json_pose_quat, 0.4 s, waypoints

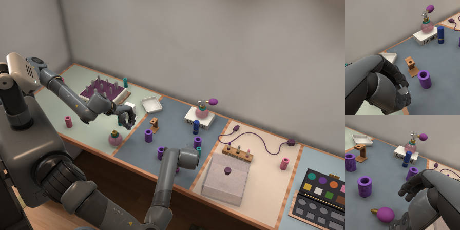R 566 -152 92, -15 31 -94, 90 43 0, 51, tips 17 13 124, 27 81 125, 6 80 125, -13 40 67. L 485 136 124, 11 -24 -96, -91 -42 0, 12, tips 17 -34 123, 25 -63 124, 6 -61 125, -13 -42 56. Base. Camera -27 -863 1230, 44 58 -68, 81 -59 3
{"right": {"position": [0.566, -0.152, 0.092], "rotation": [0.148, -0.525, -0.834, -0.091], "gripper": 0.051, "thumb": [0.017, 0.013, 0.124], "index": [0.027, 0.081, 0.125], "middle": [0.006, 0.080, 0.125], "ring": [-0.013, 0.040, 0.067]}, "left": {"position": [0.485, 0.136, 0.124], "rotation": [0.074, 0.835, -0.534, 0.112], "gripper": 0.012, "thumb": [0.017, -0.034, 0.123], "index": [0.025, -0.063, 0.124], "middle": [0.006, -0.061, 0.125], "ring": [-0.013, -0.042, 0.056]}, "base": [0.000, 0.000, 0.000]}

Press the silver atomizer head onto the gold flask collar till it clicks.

{"right": {"position": [0.566, -0.151, 0.092], "thumb": [0.017, 0.013, 0.123], "middle": [0.006, 0.081, 0.125]}, "left": {"position": [0.454, 0.159, 0.135], "rotation": [0.056, 0.896, -0.424, 0.120], "gripper": 0.000, "thumb": [0.021, -0.063, 0.110], "index": [0.024, -0.049, 0.119], "middle": [0.006, -0.046, 0.118]}, "base": [0.000, 0.000, 0.001]}
